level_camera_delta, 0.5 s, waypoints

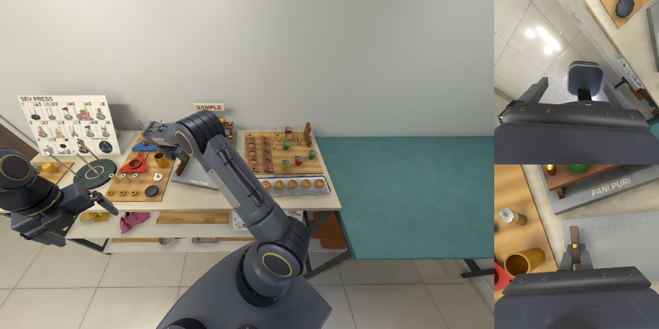R -309 617 556, 8 94 33, 98 0 -22, 11. L -405 438 163, 0 100 0, 75 0 66, 110. Base. Head -41 50. Camera 688, 0 77 64, 100 0 0

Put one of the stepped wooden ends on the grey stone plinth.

R500503501500500500519 L500500500 B500500500
